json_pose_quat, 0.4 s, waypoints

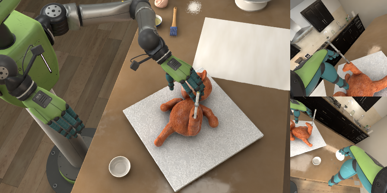R 444 -128 421, 0 0 -100, 100 8 0, 96, tips 15 -12 123, 21 106 124, 4 106 125, -13 107 122, -28 104 102. L 651 209 270, 34 -5 -94, -93 15 -34, 96, tips 15 12 123, 21 -105 125, 4 -107 125, -13 -107 122, -28 -104 102. Camera 916 -314 1183, -35 41 -84, 83 55 -8
{"right": {"position": [0.444, -0.128, 0.421], "rotation": [0.000, -0.677, -0.736, 0.000], "gripper": 0.096, "thumb": [0.015, -0.012, 0.123], "index": [0.021, 0.106, 0.124], "middle": [0.004, 0.106, 0.125], "ring": [-0.013, 0.107, 0.122], "little": [-0.028, 0.104, 0.102]}, "left": {"position": [0.651, 0.209, 0.270], "rotation": [0.112, -0.638, 0.751, -0.130], "gripper": 0.096, "thumb": [0.015, 0.012, 0.123], "index": [0.021, -0.105, 0.125], "middle": [0.004, -0.107, 0.125], "ring": [-0.013, -0.107, 0.122], "little": [-0.028, -0.104, 0.102]}}

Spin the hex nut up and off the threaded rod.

{"right": {"position": [0.444, -0.128, 0.422]}, "left": {"position": [0.639, 0.159, 0.271], "rotation": [0.113, -0.637, 0.751, -0.131], "index": [0.021, -0.105, 0.124]}}
